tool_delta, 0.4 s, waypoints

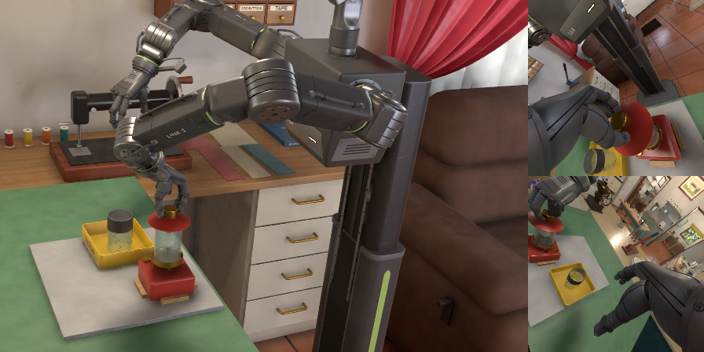R -244 645 1610, 0 100 -1, -59 0 -81, 78, tips 13 -6 105, 20 85 105, 5 84 105, -8 34 55, -18 32 50. L -119 731 1350, 0 100 -1, -63 -1 -78, 34, tips 12 -15 104, 21 -62 105, 5 -62 105, -9 -36 47, -19 -35 43. Base. Camera 1793, 5 42 90, 99 -11 0

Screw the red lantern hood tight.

R501500500500500500499t500501500m500500500r500499499l500500500 L502502500501500394504t501501500i499498500m500498500r500502505l500502504 B500500500
